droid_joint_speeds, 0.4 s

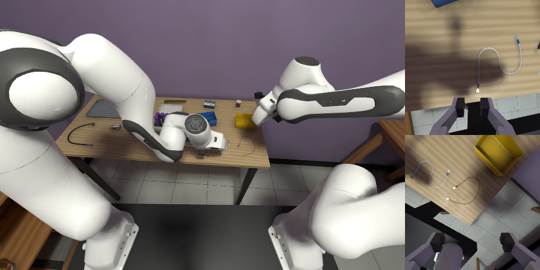R joints 49 -33 -40 157 -24 44 -185, 442 -276 208, 12 11 -99, 55 -83 -2, 80. L joints 25 8 18 145 -64 14 94, 387 -3 80, 37 -11 -92, -18 -98 5, 22. Camera -86 1 711, 65 1 -76, 1 -100 0

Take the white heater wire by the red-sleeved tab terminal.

[0.00, 0.00, 0.00, 0.00, 0.00, 0.00, 0.00, 0.00, 0.25, 0.42, -0.22, -0.26, -0.98, 0.06, 0.77, 0.73]
